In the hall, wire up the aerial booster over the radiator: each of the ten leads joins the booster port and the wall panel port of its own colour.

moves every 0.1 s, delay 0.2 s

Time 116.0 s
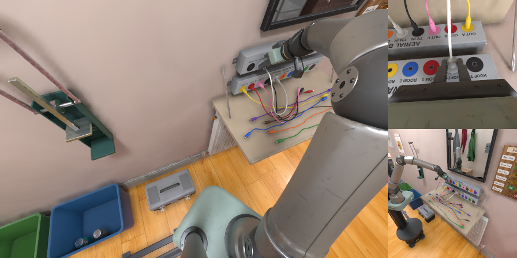C558 R576605395477581553408500461022e558533282

R512487497500504500500
R524493500500507500500
R536502504500510500500
R544513506500513500500
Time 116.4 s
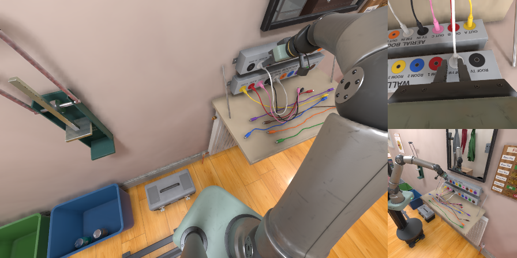C558 R582601395481581555406500466022e558533281

R547519507500515500500
R548524507500515500500
R549525506500515500500
R549525504500514500500
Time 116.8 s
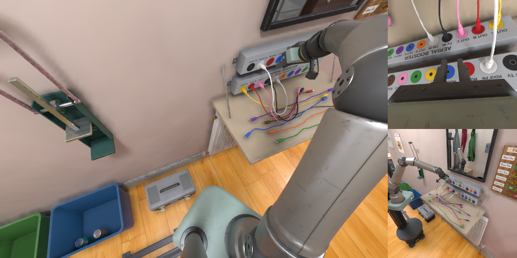C558 R602608398492582557401500487022e563537288

R548526504500514500500
R547527504500515500500
R546527504500515500500e511522520
R545527504500514500500
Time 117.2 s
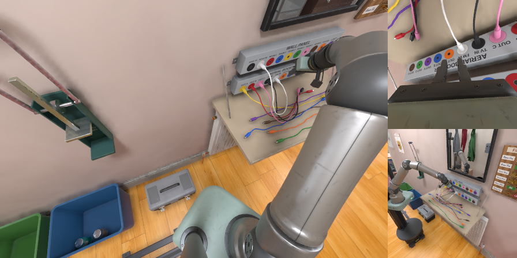C558 R623620400505582557400500509022e570545296

R541527504500513499500
R535526505500511499500
R525522506500507500500
R517518504500505500500
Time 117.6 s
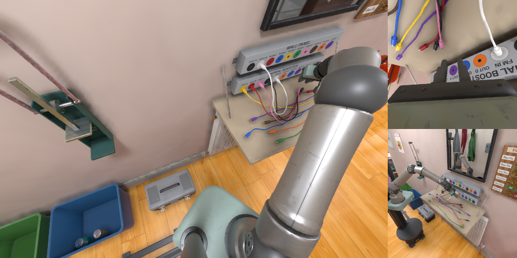C558 R641632402516582555404500528022e575556304

R510512502
R503505502
R501501501
hold
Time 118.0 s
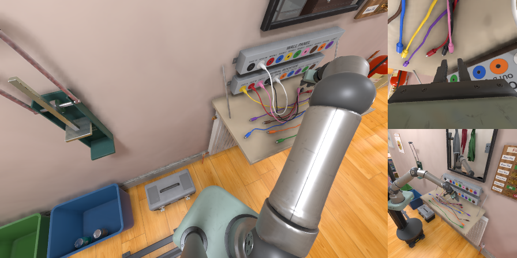C558 R646637403518582554405500532022e578561307

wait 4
R499500500
hold
hold
hold
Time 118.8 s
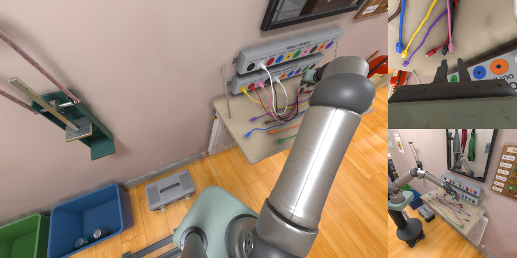C558 R646637404518582554405500532022e578561307

R500505502500501500500
R501510505
R502516507500502500500
R502519508
R501518507500501500500
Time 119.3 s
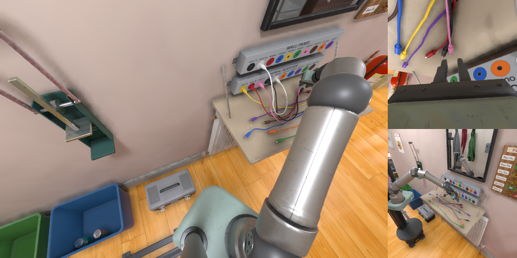C558 R646640405519582554406500533022e579564309

R501515504500501500500
R499509502
R496505502
R494502503
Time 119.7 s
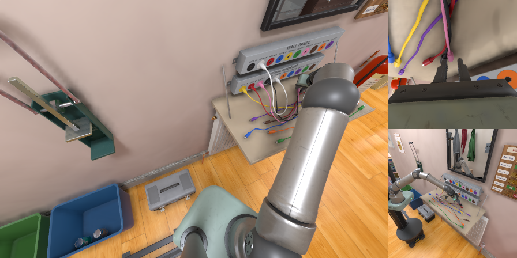C558 R646647407520582554406500535022e579568311

R493501503
R496502501
R499503500
R500506500
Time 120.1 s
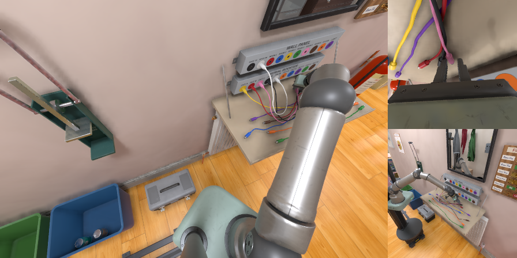C558 R644648409520582554406500535022e578568312

R500507500
R500506500
hold
R500506500500501501478
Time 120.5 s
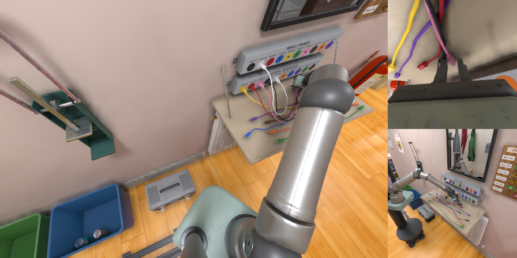C558 R644649409520582554406500535022e578568312

hold
hold
hold
hold
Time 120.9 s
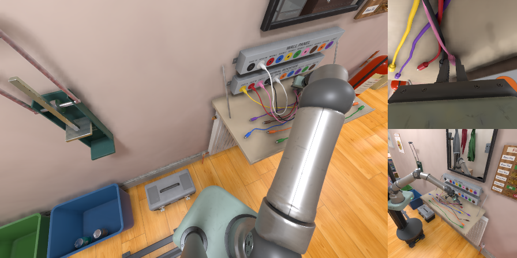C558 R644649409521581554407500536013e578568312

hold
R500502501499500500510
R499499500499499500505
R497501498500493500500
R497502495500488500482e512496493
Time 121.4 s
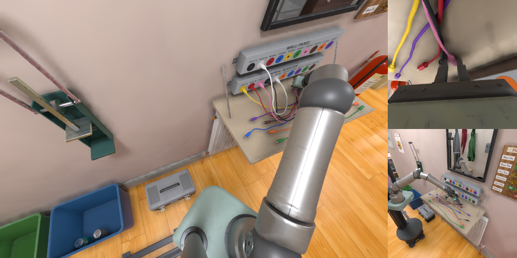C558 R643650408520582554406500535018e578568312

R499503496500491500500
R499503498
hold
hold
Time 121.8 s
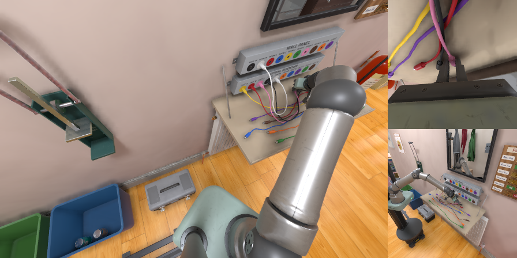C558 R643650407514581556403500524013e582567310

hold
hold
hold
R501496498499502501500
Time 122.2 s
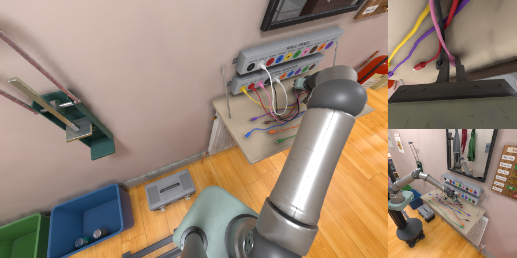C558 R643650407514581557403500524013e582567310

R503489497499504501500
R508482494500507500500
R514482489500511500500
R520486484500514500500
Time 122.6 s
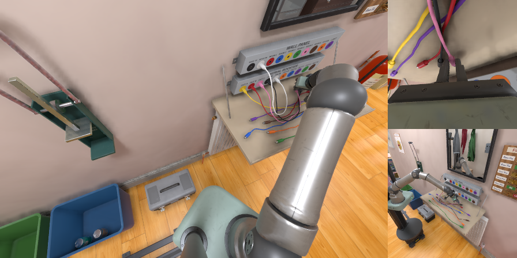C558 R645646406517582555404500529013e580565309

R523489482500516500500
R525492480500518500500
R526496479500518499500
R527498478500518499500
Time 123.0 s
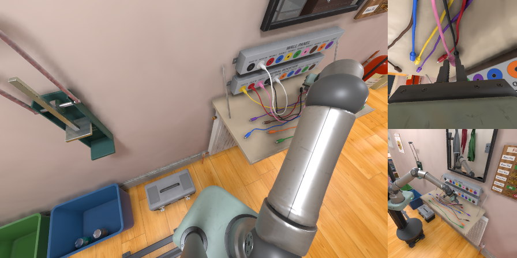C558 R654641398529582550414499551013e577562309

R527498478500518500500
R527498478500517500500
R526499478500517500500e496511509
R527500477499518500500
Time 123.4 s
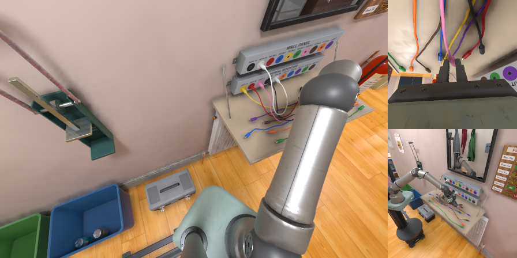C558 R666639388541582540431499572013e575564311

R526501478499518500500
R526502478500518500500
R525504478500517500500
R524506479500517499500
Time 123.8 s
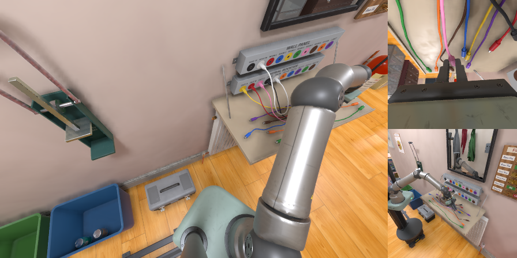C558 R678640379550582527453500588013e575571315

R522509480500517499500
R517512485500514500500
R513515489500511500500
R507516493500508500500
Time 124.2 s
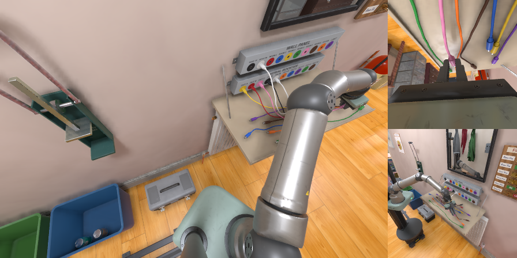C558 R688644370556582514476500597013e578579317

R503514497500504500510
R501507499500502500507
R500502500
hold
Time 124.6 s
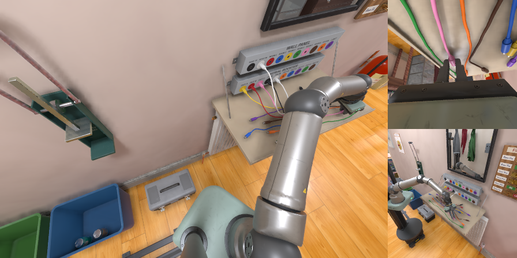C558 R690649369557582509484500599013e579584319

hold
hold
hold
hold
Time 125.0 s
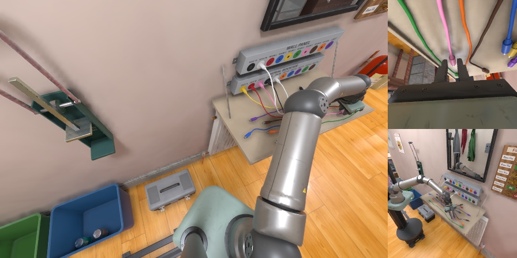C558 R690649369557582509484500599020e579584319

R500493501500498500500
R498485502500496500500
R495481505500493500500
R491481509500489500500
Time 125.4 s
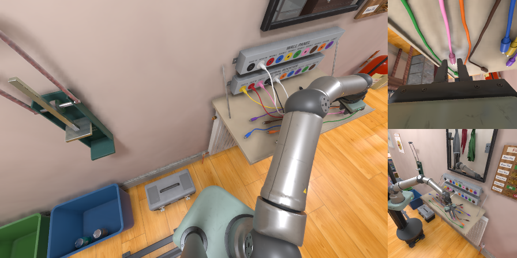C558 R689646369556582511481500598020e579581318

R489483513500485500500
R486486514500483500500e496482493
R485490515500483500500e497483492
R484492516500483500500
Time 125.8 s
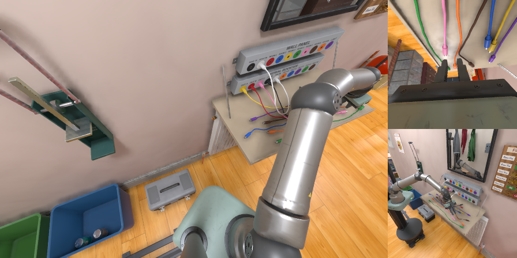C558 R684639374553582523461500592020e577573315

R485493516500482500500
R484494517500482500500
R483495517500483500500
R483495516500483500500
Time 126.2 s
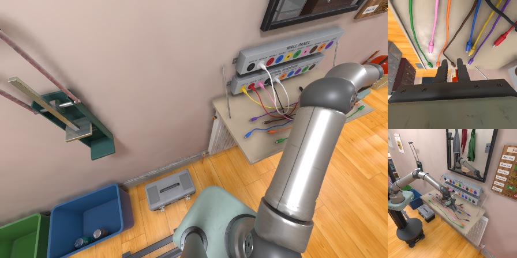C558 R677635381545582536438500578020e579566310

R483496516500482501500
R484496516500482501500
R483496517500482500500
R482497517500482500500
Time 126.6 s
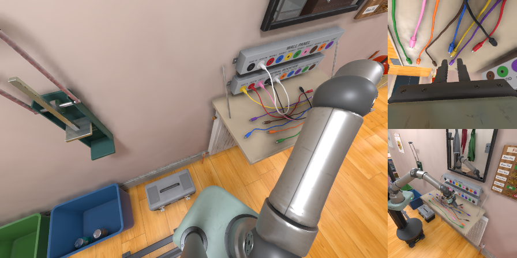C558 R670634388534582546419500559020e582562306

R483498518501483500500
R483499518501483500500
R482501519500483500500
R482503519500483500500
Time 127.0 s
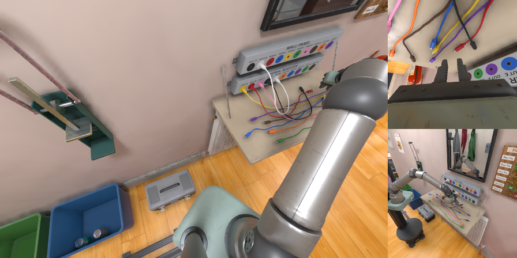C558 R662633396521582554407500535020e586562304

R483506519500485501500
R486508518500488501500e506516508
R489509515500491500500
R492509512500494500500
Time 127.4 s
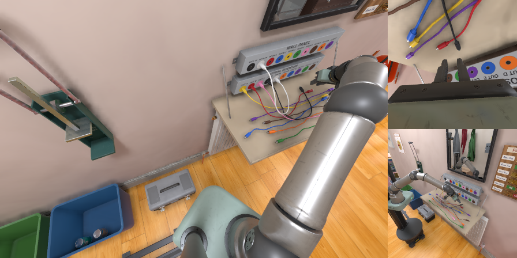C558 R655635404508582557401500514020e590568306

R497505506
hold
hold
hold
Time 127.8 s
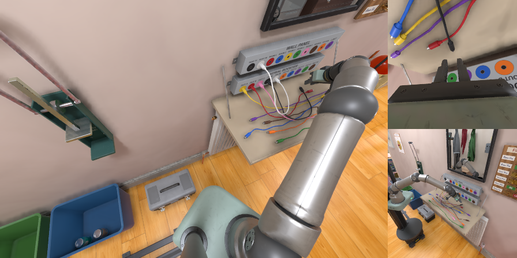C558 R653637407505582557400500508020e591571308

R500506502500498500500
R500511504500496500500
R501515505500493500500
R500516506500491500500
R501520505500493500500
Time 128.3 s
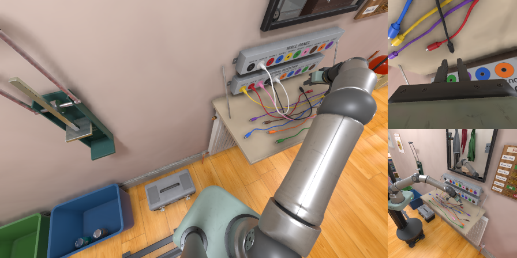C558 R652641408502582557400500504020e593575309

R500522503
R500518502501499500500
R500511501
R500506499
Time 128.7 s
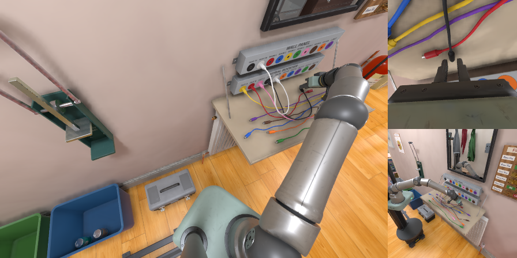C558 R653649410497582557400500496020e597582310

hold
hold
R500500500499500500480
hold
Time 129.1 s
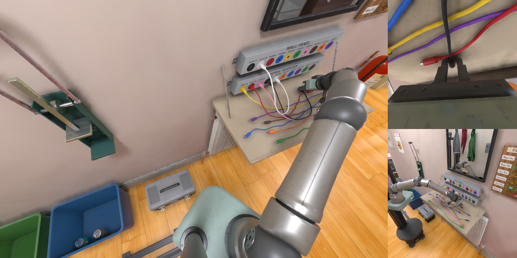C558 R653651410497581558400500495020e597582310

hold
hold
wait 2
R499493500
R496485499500499500500
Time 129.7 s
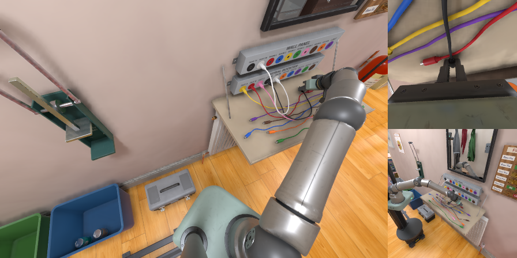C558 R653651410497582557400500495012e597582310

R490476496500498500500
R484471493500498500500
R476465490500497500500
R470463488500496500500
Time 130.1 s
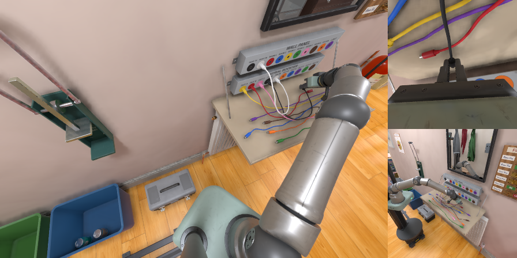C558 R650644409496582557400500494012e593574308

R467463486500496500500e474460485
R465465485500496500500
R464467484499496500500
R463468483499496500500
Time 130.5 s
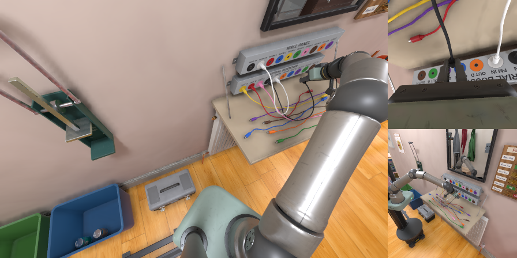C558 R636628403494581558401500488012e583556301

R461469483500496500500
R461471483500496500500
R460473482499495500500
R458476481499495501500
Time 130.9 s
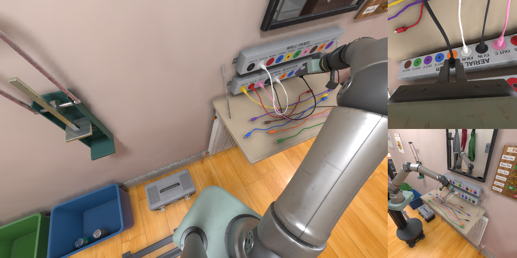C558 R620614396491581557402501483012e572541290

R457478480500495501500
R456481480500494500500
R455486479499494500500
R454490480499494500500
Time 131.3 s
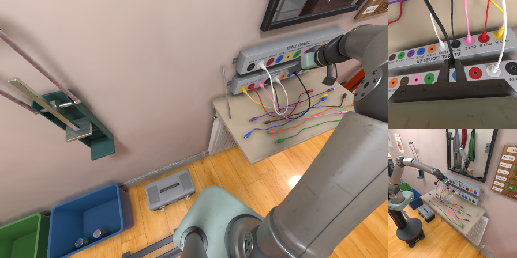C558 R601603387486581556403500475012e563531277

R453497482500494500500
R454504485500494501500
R460509494499494501500
R468511502499495500500
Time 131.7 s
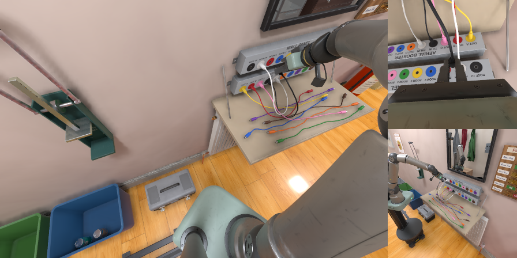C558 R581600378481582555406501467011e557525266

R479509509500497500500
R489505510
R496502507500499500500
R498500503
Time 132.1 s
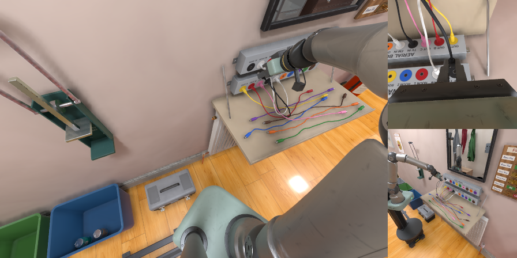C558 R569604379478582553408500461011e555526268

hold
R500500500
hold
hold
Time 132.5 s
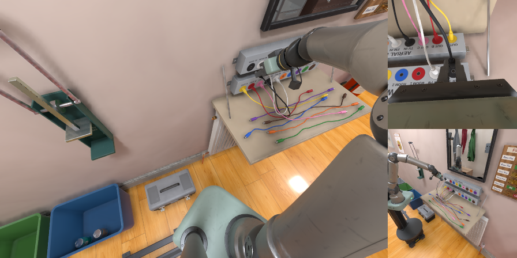C558 R568604380477582553408500460011e555526268

hold
R501500500
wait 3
R498501504501500501500e497501503
R496501509502500501500
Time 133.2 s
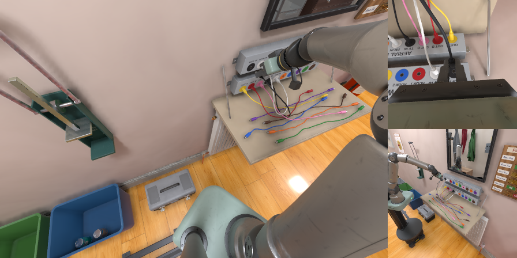C558 R568604380477582553408500460011e555526268

R495501512
R495500512
R495500511
R496500509
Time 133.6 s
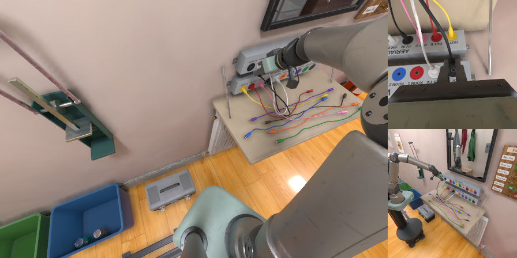C558 R566605384477581554408500460011e554528272

R498500506
R498500505
R497500505
R497500504
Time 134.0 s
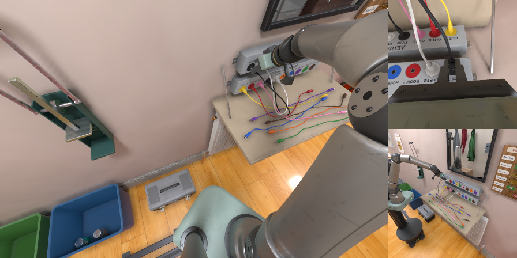C558 R565605388477581554408500460011e554529274

R497500504
R496500506
R495500508
R494500509
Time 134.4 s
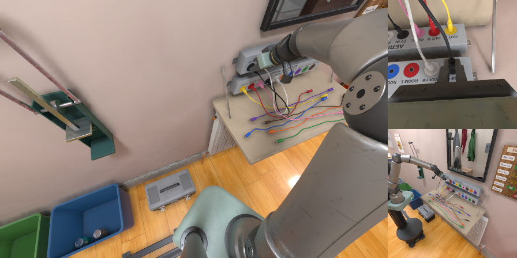C558 R564605389477581554408500460011e554529275

R493501509
R492501511
hold
R492501510
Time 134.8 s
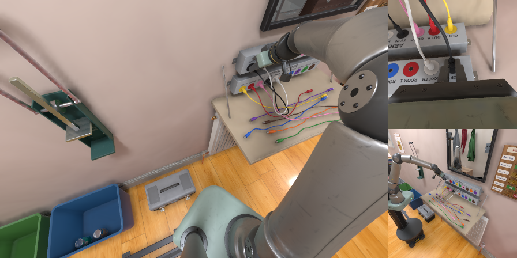C558 R564605391478582553408500461011e553530277

hold
hold
R491501511
R490501513
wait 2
R488501514
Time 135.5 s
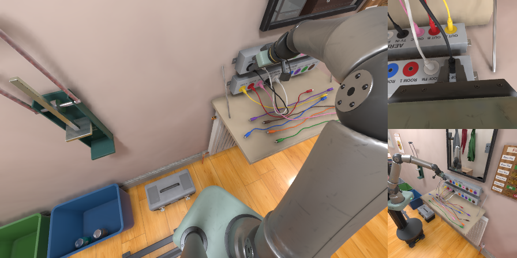C558 R563605391478582552408500461011e553530278

R487501515
R487501516
hold
hold
hold
